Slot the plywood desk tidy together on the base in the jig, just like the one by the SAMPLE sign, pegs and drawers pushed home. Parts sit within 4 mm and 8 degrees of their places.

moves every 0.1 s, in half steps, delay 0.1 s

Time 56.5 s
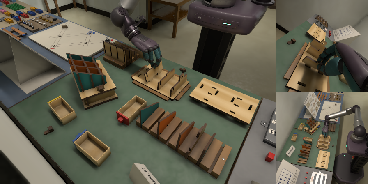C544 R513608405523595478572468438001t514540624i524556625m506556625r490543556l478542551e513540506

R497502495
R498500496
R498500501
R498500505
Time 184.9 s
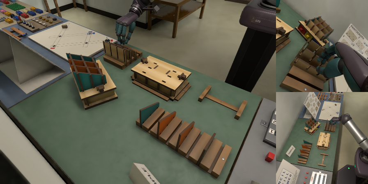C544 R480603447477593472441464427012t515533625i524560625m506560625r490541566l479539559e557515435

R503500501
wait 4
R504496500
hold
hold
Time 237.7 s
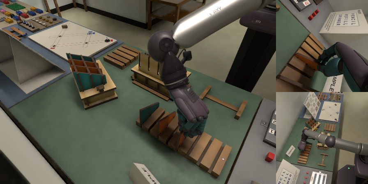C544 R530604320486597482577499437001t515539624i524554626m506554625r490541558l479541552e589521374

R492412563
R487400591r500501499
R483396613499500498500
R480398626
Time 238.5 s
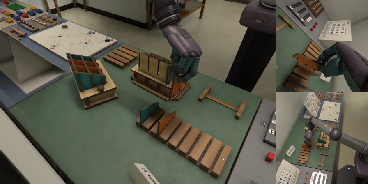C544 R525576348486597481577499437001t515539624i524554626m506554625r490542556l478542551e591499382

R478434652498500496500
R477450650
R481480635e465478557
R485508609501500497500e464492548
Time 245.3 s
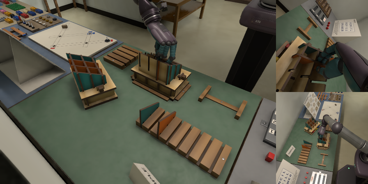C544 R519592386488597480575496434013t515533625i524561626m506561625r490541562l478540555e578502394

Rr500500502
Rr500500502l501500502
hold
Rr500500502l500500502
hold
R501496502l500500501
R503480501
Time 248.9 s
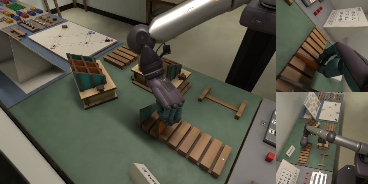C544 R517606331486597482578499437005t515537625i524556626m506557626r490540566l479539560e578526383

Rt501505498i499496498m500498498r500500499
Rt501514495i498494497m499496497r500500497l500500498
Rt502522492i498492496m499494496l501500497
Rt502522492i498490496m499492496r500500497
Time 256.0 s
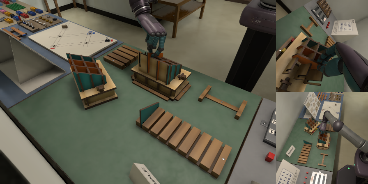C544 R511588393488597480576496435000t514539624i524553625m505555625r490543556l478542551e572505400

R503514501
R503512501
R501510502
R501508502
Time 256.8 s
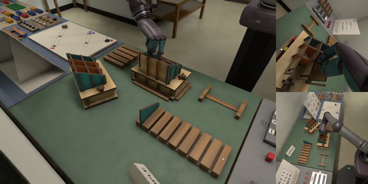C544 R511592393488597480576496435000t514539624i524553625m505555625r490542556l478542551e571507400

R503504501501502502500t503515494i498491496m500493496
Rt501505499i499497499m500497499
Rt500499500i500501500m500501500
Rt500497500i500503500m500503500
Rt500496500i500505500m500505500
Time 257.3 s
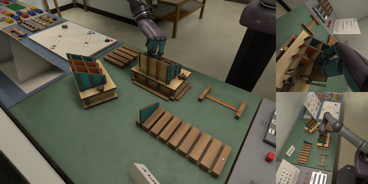C544 R511592393487597480575496434003t514537625i524554626m506555625r490542556l478542551e572507400

Rt501496500i500506500m500506500r500500503l501498502
Rt501498500i500504500m500503500r500499504l500499503
R503498501r500498507l501498505
Rr500499504l500499503
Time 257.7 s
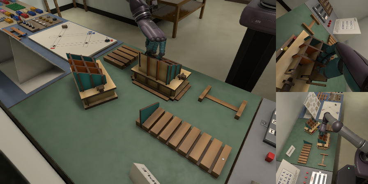C544 R511592393487597480575496434013t515533625i524560625m506561625r490542559l478541553e572507400

Rr500500503l501498503
Rr500500502l501499503
Rm501500500r500500502
Rr500500502l500500502
Rr500500502
hold
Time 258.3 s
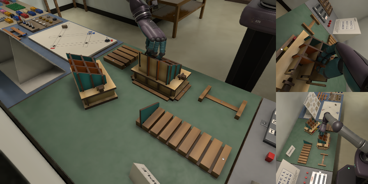C544 R511592393487597480575496434012t515533625i524560625m507561625r490541565l479539559e572507400

R503496501r500499501
R502480499
R501460497
R500436482
R497424461500498500500
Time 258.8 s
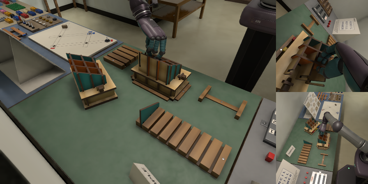C544 R511590393487597480575497434012t515533625i524560625m507561625r490540566l479539559e572505400

R491434423
R486456388501498502500
R483490360501498502500
R481516347502498504500
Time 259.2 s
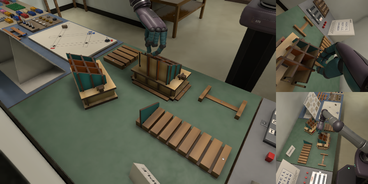C544 R509580383487597480576497435012t515533625i524560625m507561625r490540566l479539559e575502398

R481540345502498504500
R483558348501496502500
R485570363501498502500
R486576383501498502500
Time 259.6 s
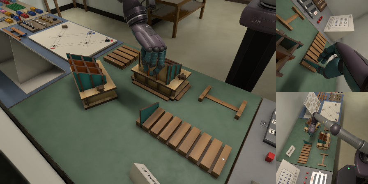C544 R506584359487597482577499436012t515533625i524560625m507561625r490540566l479539559e573512393

R492570416
R494558446
R499538473
hold
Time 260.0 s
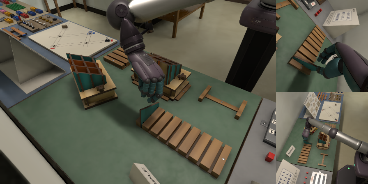C544 R504595344487598483577500437012t515533625i524560625m507561625r490540566l479539559e569528394

hold
hold
hold
R501516502
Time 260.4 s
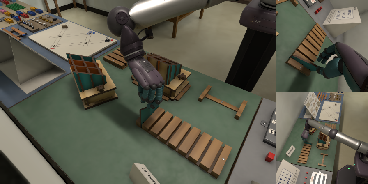C544 R504598342486597483577500437012t515533625i524560625m507561625r490540566l479539559e568531394

R501530502498500501500
R502542504
R502542504
R502530504
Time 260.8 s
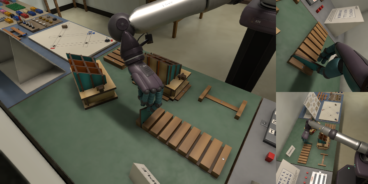C544 R503603342486597482577499437012t515533625i524560625m507561625r490540566l479539559e568533395

hold
hold
Rt500506500i500495500m500495500
R503498501
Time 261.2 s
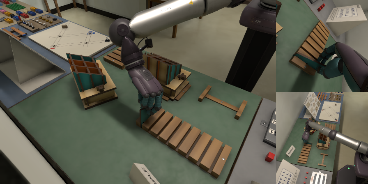C544 R503606342486597482577499437012t515533625i524560625m507561625r490540566l479539559e567536395

Rt500506500i500495500m500495500
Rt500506500i500494500m500495500
Rt500505498i500498499m499498499
Rt501513495i499495497m499495497r500500498l500501498
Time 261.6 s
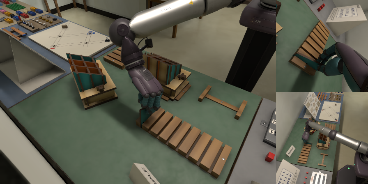C544 R503606342486597482577499437003t515538626i524555626m507555626r490540566l479539559e567536395

Rt502520491i498492496m499492495r500500497l501500497
Rt503520491i497490496m499491495r500500497l501501497
Rt502519492m499490495r500500497l501501497
Rr500500497
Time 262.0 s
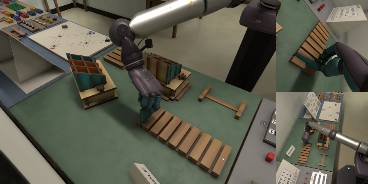C544 R503606342486597482577499437001t515540624i524555625m506555625r490540563l479539556e567536395

Rr500500497l500500498
Rr500500497l500500498
hold
Rr500501497l500501498
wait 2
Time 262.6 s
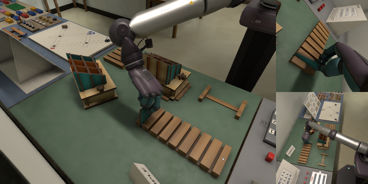C544 R503606342486597482577499437001t515540624i523555625m506555625r490540558l479541552e567536395

Rr499501499l500501499
hold
hold
Rr500501499
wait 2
R504480503
R504460503
R503436501
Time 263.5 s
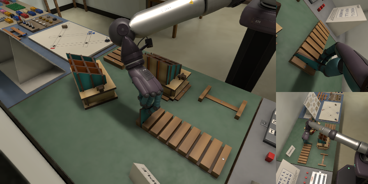C544 R503605342486597482577499437001t515540624i523555625m506555625r490542556l478542551e568536395

R504422503
R502402508
R502388521
R501372545
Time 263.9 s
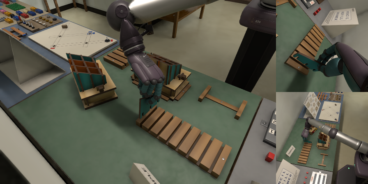C544 R504592342486597482577499437001t515540624i523555625m506555625r490542556l478542551e569528394

R502368572
R501374601499500498500
R500388624
R499410643498500496500
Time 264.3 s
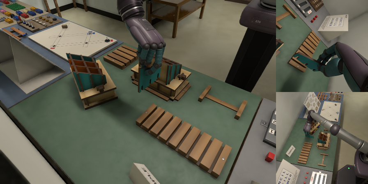C544 R503572353486597481577499437001t515540624i523555625m506555625r490542556l478542551e572514395

R499430657
R499454666498498496500e490450555
R498476668500498496500
R499506657e478478561
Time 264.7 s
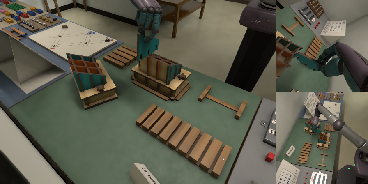C544 R503562378487597480578497437001t515540624i523555625m506555625r490542556l478542551e573502401

R498530637e476490558
R501546597499500498500
R502548560
R503534528
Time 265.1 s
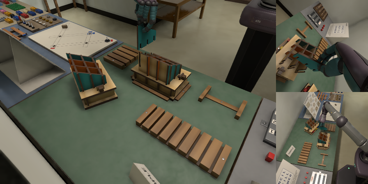C544 R502566398488597479578496437001t515540624i523555625m506555625r490542556l478542551e570499410

Rt501518493i498489496r500501499
R503506505
hold
hold
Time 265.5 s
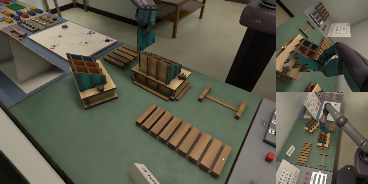C544 R502569400489597479578496437001t514539624i523555625m506555625r490543556l478542551e568500412

hold
R500502500503500496500
R500508500504498495500
R500518500
R503526501
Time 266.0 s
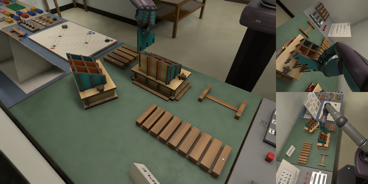C544 R502570400490598480578495437001t514539624i523555625m506555625r490543556l478542551e568502412

R503530501
R503528501
R503518501
hold
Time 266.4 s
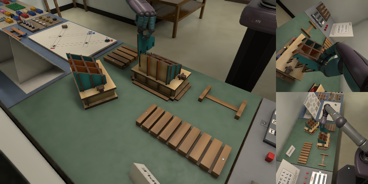C544 R502575400491598481578495438001t514539624i523555625m506555625r490543556l478542551e567504411

hold
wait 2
R503500501
R503504501
R503508501
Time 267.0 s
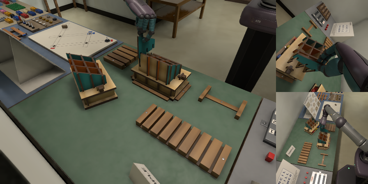C544 R502576400491598481578495438001t514539624i523555625m506555625r490543556l478542551e567505411

R503512501
R503514501
R503514501
R503514501
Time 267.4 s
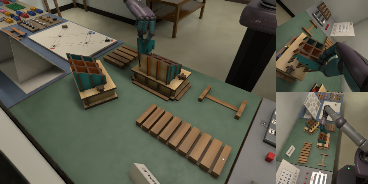C544 R502578400491598481578495438001t514539624i523555625m506555625r490543556l478542551e566505411

R503512501
R503512501
R503514501
R502514499
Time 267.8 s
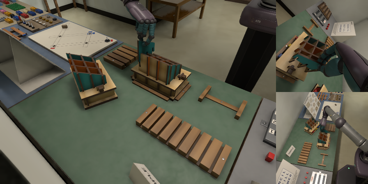C544 R502580400491598481578495438001t514539624i523555625m506555625r490543556l478542551e566506411

R502514499
R503514501
R503514501
R503514501
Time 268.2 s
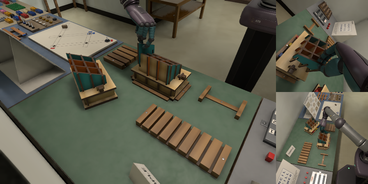C544 R502583400491598481578495438001t514539624i523555625m506555625r490543556l478542551e565508411

R503514501
R501512502
R501512502
R503510501
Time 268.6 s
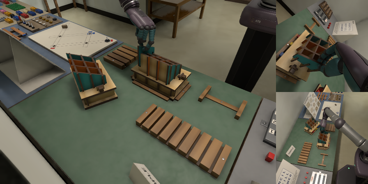C544 R502585400491598481578495438001t514539624i523555625m506555625r490543556l478542551e565509411

R503508501
R503506501
R503506501
R503506501
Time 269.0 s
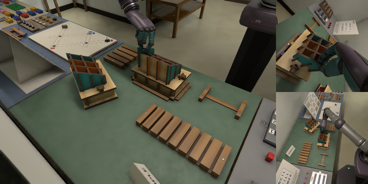C544 R502587400491598481578495438001t514539624i523555625m506555625r490543556l478542551e565510411

R503508501
R503510501
R503512501
R503512501
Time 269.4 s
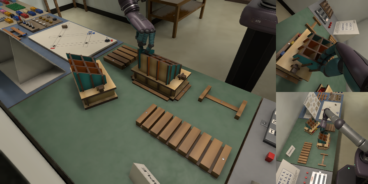C544 R502588400491598481578495438001t514539624i523555625m506555625r490543556l478542551e564511410

R502512499
R502512499
R502510499
R503508501
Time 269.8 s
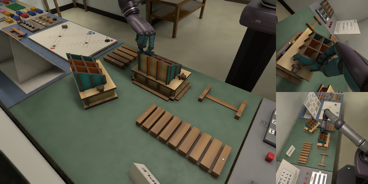C544 R502591400491598481578495438001t514539624i523555625m506555625r490543556l478542551e564512410

hold
hold
hold
hold
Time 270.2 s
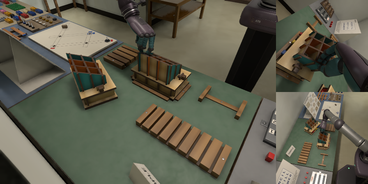C544 R502592400491598481578495438001t514539624i523555625m506555625r490543556l478542551e564512410

R503500501499500498500
R503502501t501514495i499491496m500493497
Rt500505499i500497499m500498499
Rt500499500i500501500m500501500
Rt500497500i500504500m500503500
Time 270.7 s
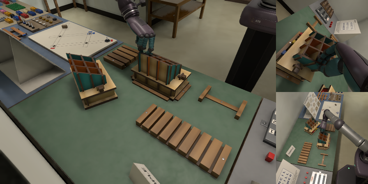C544 R502592400492598481578494438002t514538625i523555625m506555625r490543556l478542551e564513411

Rt500496500i500504500m500504500
Ri499503500
Ri500502500r500499502l500499501
Rt501499500r500497503l501497503
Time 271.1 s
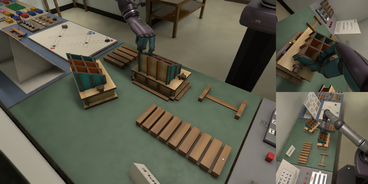C544 R502592400492598481578494438009t514535624i523559625m506559625r490543556l478542551e564513411

Rr500498506l500499504
Rr500499504l500499503
Rl500500502
Rr500500502l500500503
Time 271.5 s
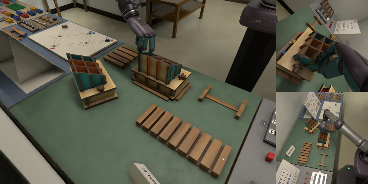C544 R502592400492598481578494438011t515534624i523560625m506560625r490540561l478540555e564513411

hold
Rr500500502l500500503
Rr500500502
R503496501r500500502l501500501
R503480501r500500502l501500501
R501458502
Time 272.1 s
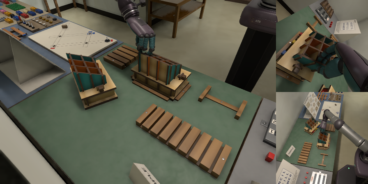C544 R502592400492598481578494438011t515534624i523560625m506560625r490540564l478540559e564513411

R495428507r500500501
R483406516
R463400533
R444410548t500494500i500506500m501506500
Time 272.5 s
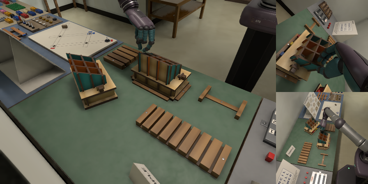C544 R501583401492598481578494438011t515534624i523560625m506560625r490540566l479540559e564509412

R441432551t500482500i500518500m501518500
R451454544t500482500i500518500m500518500
R472476528
hold
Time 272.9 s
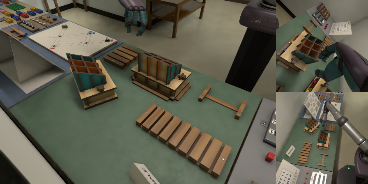C544 R492571408492598481578494438039t515520625i523575625m507575625r490540566l479540559e559513424

R498494505
hold
hold
hold
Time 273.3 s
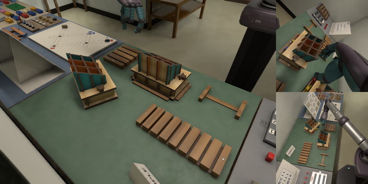C544 R491570410492598481578494438049t514515624i523579625m506579625r490540566l479540559e558516427

hold
hold
hold
hold
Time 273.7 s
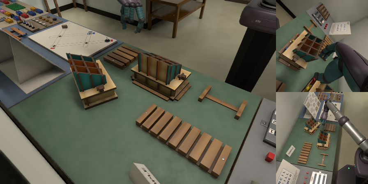C544 R490570410492598481578494438049t514515624i523579625m506579625r490540566l479540559e558516427

hold
hold
hold
hold
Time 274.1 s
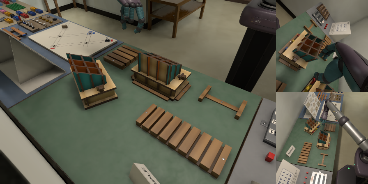C544 R490570410492598481578494438049t514515624i523579625m506579625r490540566l479540559e558516427

done
